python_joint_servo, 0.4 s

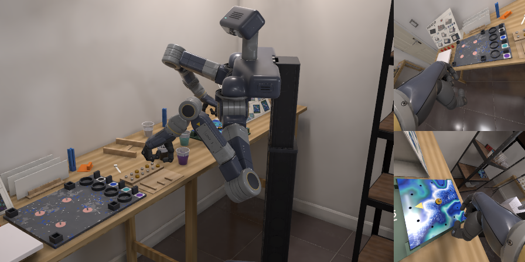R joints 6 106 124 98 30 53 -78, 218 -502 131, 0 0 -100, -98 -20 0, 17, tips 17 25 107, 17 70 107, 6 44 74, -10 40 66, -22 39 60. L joints 98 56 -47 127 74 -105 7, 322 380 274, 0 0 -100, -100 0 0, 15, tips 17 -26 107, 17 -68 108, 6 -44 74, -10 -40 66, -21 -39 60. Torso joints 620. Base. Camera 25 1741 934, 11 -92 -36, -99 -12 0
right.servo_j([0.106, 1.855, 2.167, 1.719, 0.523, 0.926, -1.370])
right.gripper.move(0.017)
right.move_thumb(0.017, 0.025, 0.107)
right.move_index(0.017, 0.070, 0.107)
right.move_middle(0.006, 0.044, 0.074)
right.move_ring(-0.010, 0.040, 0.066)
right.move_little(-0.022, 0.039, 0.060)
left.servo_j([1.711, 0.982, -0.816, 2.216, 1.290, -1.840, 0.120])
left.gripper.move(0.015)
left.move_thumb(0.017, -0.026, 0.107)
left.move_index(0.017, -0.068, 0.108)
left.move_middle(0.006, -0.044, 0.074)
left.move_ring(-0.010, -0.040, 0.066)
left.move_little(-0.021, -0.039, 0.060)
torso.move(0.620)
base.move(0.000, 0.000, 0.000)

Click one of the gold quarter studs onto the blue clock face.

right.servo_j([-0.373, 1.871, 2.210, 1.910, 0.582, 0.797, -1.399])
right.move_thumb(0.017, 0.025, 0.106)
right.move_middle(0.006, 0.043, 0.074)
left.servo_j([1.710, 0.988, -0.809, 2.215, 1.298, -1.843, 0.123])
left.move_middle(0.006, -0.044, 0.073)
torso.move(0.618)
